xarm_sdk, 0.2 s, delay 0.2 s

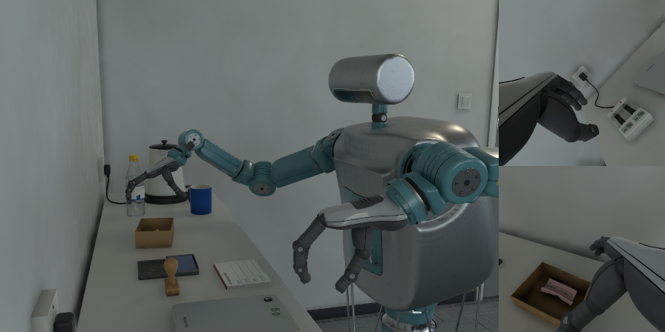R 656 -340 116, 7 47 -88, 99 -14 0, 96, tips 15 -35 108, 21 129 108, 4 129 109. L 467 512 192, 33 -6 -94, -93 16 -34, 40, tips 15 -19 125, 21 -74 125, 4 -74 125. Camera 719 1109 454, -23 -96 -16, -97 24 0
right.set_servo_cartesian([655.9, -340.5, 116.5, 179.9, -28.1, 82.0])
right.set_gripper_position(850)
right.move_thumb(15.0, -35.5, 107.6)
right.move_index(21.1, 128.8, 107.9)
right.move_middle(3.6, 128.9, 109.2)
left.set_servo_cartesian([467.5, 511.7, 191.8, -160.1, 0.1, -99.9])
left.set_gripper_position(353)
left.move_thumb(15.1, -19.5, 124.6)
left.move_index(20.7, -74.5, 125.0)
left.move_middle(4.2, -74.3, 125.2)

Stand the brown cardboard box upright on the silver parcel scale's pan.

right.set_servo_cartesian([657.4, -334.2, 104.1, 180.0, -28.1, 82.0])
right.move_thumb(15.1, -31.7, 110.0)
right.move_index(21.2, 126.3, 109.5)
right.move_middle(4.6, 128.7, 109.7)
left.set_servo_cartesian([467.5, 511.7, 191.6, -160.1, 0.1, -99.9])
left.set_gripper_position(355)
left.move_thumb(14.6, -19.2, 124.7)
left.move_index(20.8, -75.0, 124.3)
